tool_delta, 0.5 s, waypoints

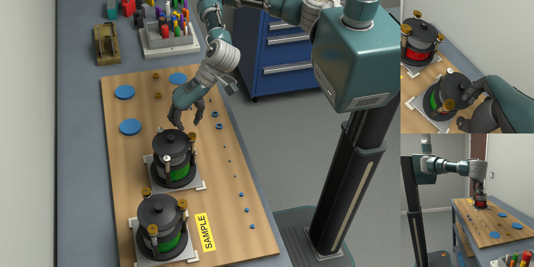R -36 888 875, 0 100 1, -93 0 -38, 30, tips 15 24 124, 24 69 126, 6 69 125, -10 40 66, -22 39 59. Base. Camera 1088, 0 73 68, 100 0 0

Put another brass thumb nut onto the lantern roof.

R326494566500500478499t500500500i501501500m500500500r500500500l500500500 B500500500
